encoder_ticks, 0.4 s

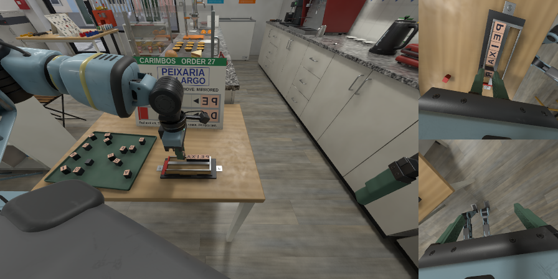R joints 138 52 -80 123 -68 104 -106, 400 -220 214, 0 0 -100, 0 -100 0, 110. L joints -33 128 62 121 99 -76 -3, 446 243 72, 0 0 -100, -92 -39 0, 19. Torso joints 337. Base. Camera 211 33 439, 64 29 -71, 41 -91 0
3623,2639,1142,3443,1272,3230,844,110,1672,3505,2752,3421,3175,1186,2015,19,337,0,0,2048

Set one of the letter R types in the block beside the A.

3623,2639,1142,3443,1272,3230,844,110,1667,3506,2747,3422,3168,1193,2016,13,337,0,0,2048
